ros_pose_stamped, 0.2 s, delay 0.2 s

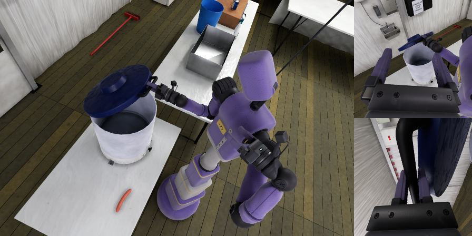R 296 -366 767, 67 -74 -1, 0 1 -100, 16. L 194 104 1042, 28 -96 -7, -91 -25 -34, 68. Camera 568 277 1552, -35 -44 -82, -91 38 18
right_pose: {position: {x: 0.2963, y: -0.3658, z: 0.7666}, orientation: {x: -0.255, y: 0.662, z: -0.657, w: 0.256}}
right_gripper: {position: 0.0159}
left_pose: {position: {x: 0.1942, y: 0.1038, z: 1.0419}, orientation: {x: 0.502, y: -0.531, z: 0.609, w: 0.309}}
left_gripper: {position: 0.0680}

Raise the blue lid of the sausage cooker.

right_pose: {position: {x: 0.3464, y: -0.4149, z: 0.8445}, orientation: {x: -0.228, y: 0.598, z: -0.716, w: 0.279}}
right_gripper: {position: 0.0000}
left_pose: {position: {x: 0.1956, y: 0.1026, z: 1.0419}, orientation: {x: 0.503, y: -0.531, z: 0.608, w: 0.308}}
